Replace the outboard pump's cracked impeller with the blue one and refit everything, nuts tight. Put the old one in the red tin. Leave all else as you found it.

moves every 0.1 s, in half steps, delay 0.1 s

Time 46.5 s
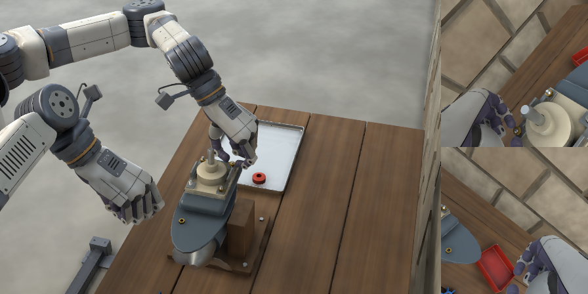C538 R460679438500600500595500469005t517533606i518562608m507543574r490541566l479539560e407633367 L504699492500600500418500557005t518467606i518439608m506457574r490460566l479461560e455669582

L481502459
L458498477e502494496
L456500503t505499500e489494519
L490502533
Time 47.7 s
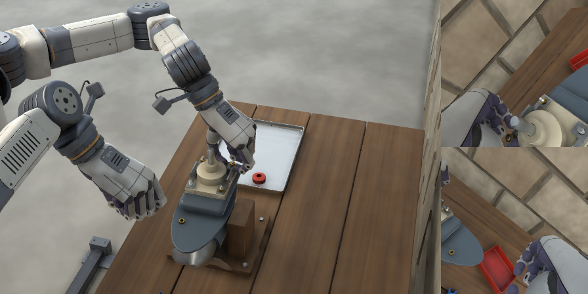C538 R460679437500600500595500469005t517533606i518562608m507543574r490541566l479539560e407633367 L498699489500600500417500556005t516467606i518438608m506457574r490460566l479461560e456669581

L517502543
L538500523e496496506
L551500506e509494485
L521504478t499500500e516494473
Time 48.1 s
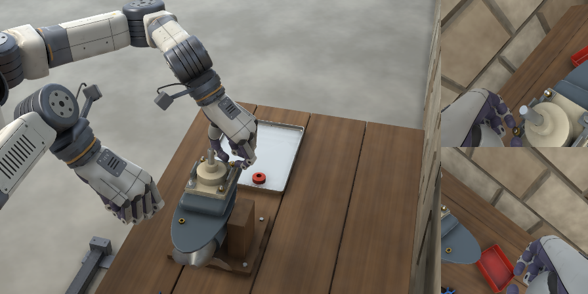C538 R460679437500600500595500469005t517533606i518562608m507543574r490541566l479539560e407633367 L504698491500600500418500557005t518467606i518439608m506457574r490460566l479461560e455668582

L481502461
L458496477
L456496501t505499499
L490500531
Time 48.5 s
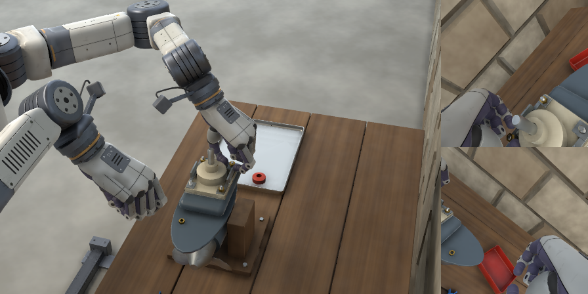C538 R460679438500600500595500469005t517533606i518562608m507543574r490541566l479539560e407633367 L498698489500600500418500557005t516467606i518438608m506457574r490460566l479461560e455668581

L519502543
L538500523
L540502501
L511502481t499500501
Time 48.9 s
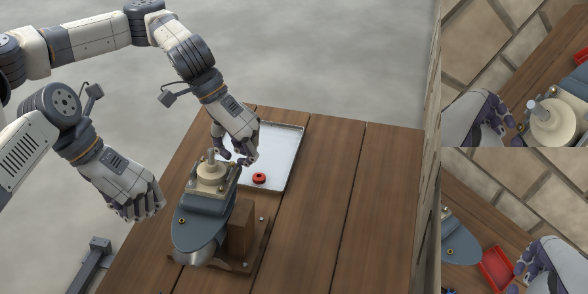C538 R460679438500600500595500469005t517533606i518562608m507543574r490541566l479539560e407633367 L504699493500600500418500557005t518467606i518439608m506457574r490460566l479461560e455668582

L481500481
L477500490
L490498499
hold
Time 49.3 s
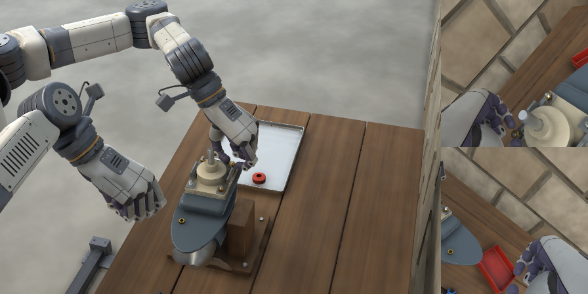C538 R460679438500600500595500469005t517533606i518562608m507543574r490541566l479539560e407633367 L501699490500600500418500557005t517468607i518439608m506457574r490460566l479461560e455669581

hold
hold
hold
L500500500500494500500
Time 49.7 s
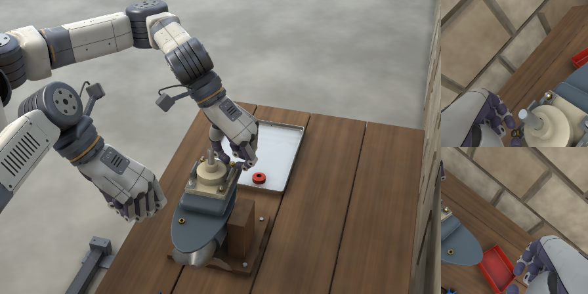C538 R460679438500600500595500469005t517533606i518562608m507543574r490541566l479539560e407633367 L501699490500600500418500557005t517468607i518439608m506457574r490460566l479461560e455669581

L500500500500486500500
L500498498500478500500
L500498498500476500500
L500498500500478500500
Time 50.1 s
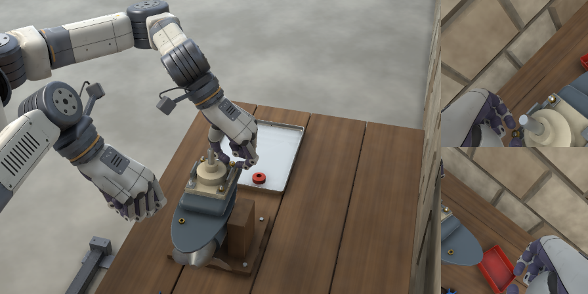C538 R460679438500600500595500469005t517533606i518562608m507543574r490541566l479539560e407633367 L501698490500600500410500545005t517468607i518439608m506457574r490460566l479461560e456668580

L500498500500482500500e505490490
L500500500500490500500
L500500500
hold
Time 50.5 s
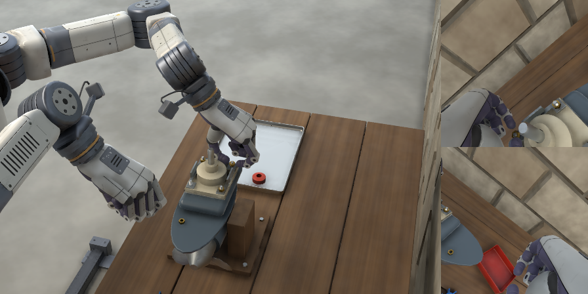C538 R460679438500600500595500469005t517533606i518562608m507543574r490541566l479539560e407633367 L501698490500600500407500537005t517468607i518439608m506457574r490460566l479461560e457667578

hold
Lt500495499i500505500
hold
Li500505500
Lt501503500i501505500
Lt500502499i500501499
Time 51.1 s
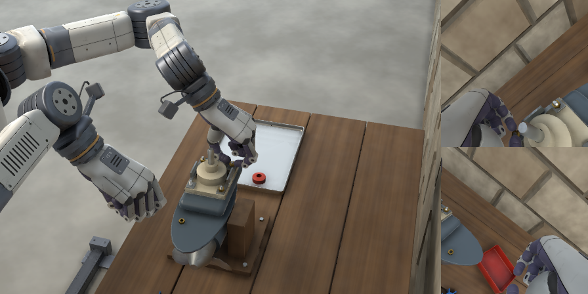C538 R460679438500600500595500469005t517533606i518562608m507543574r490541566l479539560e407633367 L501698490500600500407500537000t517464607i518443608m506457574r490460566l479461560e457667578

Lt501498498i501503497m500500499r500500499l500500499
Li500503497m500500497r500500497l500500497
hold
Li501504499m500500497r500500497
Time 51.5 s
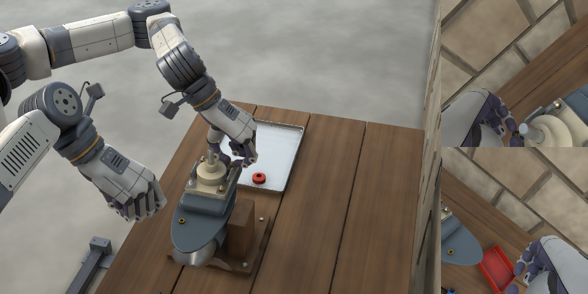C538 R460679438500600500595500469005t517533606i518562608m507543574r490541566l479539560e407633367 L501698490500600500407500537000t518465606i519444607m506457572r490460564l479461558e457667578

Lt500496499i501505498m500500497r500500497l500500498
Lt500495498i501506497m500500497l500499498
Lt500494498i501507497m500500497r500499497l501499498
L498500500m500500497l501499498
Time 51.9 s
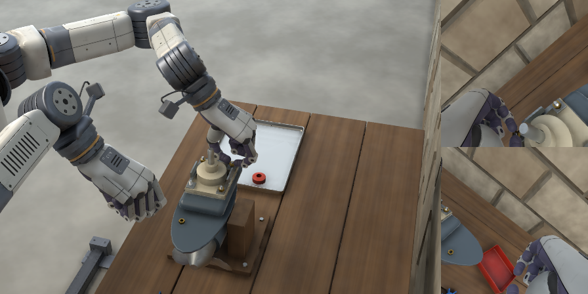C538 R460679438500600500595500469005t517533606i518562608m507543574r490541566l479539560e407633367 L501698490500600500407500537000t518465606i519444608m506457569r490460561l479460556e457667578

L498498500t501493497i502508496m500500497r500499498l500499498
L500498500t501492496i502509495r499499498l500500498
L500496500m500499498r499499498l500500498
L498496500500496500500
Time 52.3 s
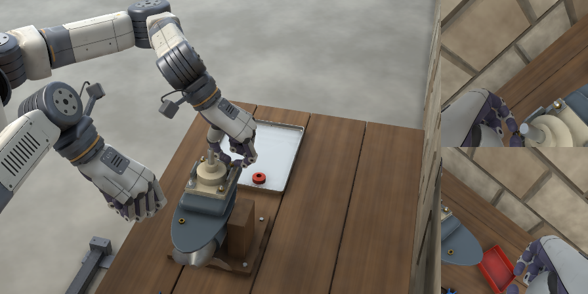C538 R460679438500600500595500469005t517533606i518562608m507543574r490541566l479539560e407633367 L501698490500600500407500537000t518465606i520444608m506456566r490458558l479459553e457667578

L498496500500494500500t501491495i501510494m500499498r500499498l500499498
L498496500500494500500
L498494500500494500500
L498496500500494500500
